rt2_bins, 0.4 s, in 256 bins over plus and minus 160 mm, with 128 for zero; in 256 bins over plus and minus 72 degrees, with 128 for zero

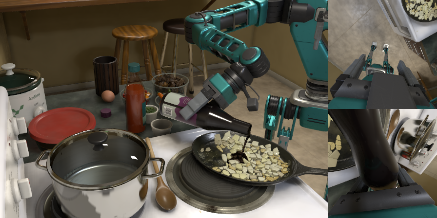R 598 -313 109, 50 -59 -63, 74 -8 66, 69. L 347 -6 262, 0 0 -100, 0 -100 0, 94. Camera 1327 -65 544, -81 -36 -47, -41 91 0

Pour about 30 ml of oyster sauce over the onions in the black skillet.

0 128 132 129 127 129 128 94 128 128 128 128 128 128 0
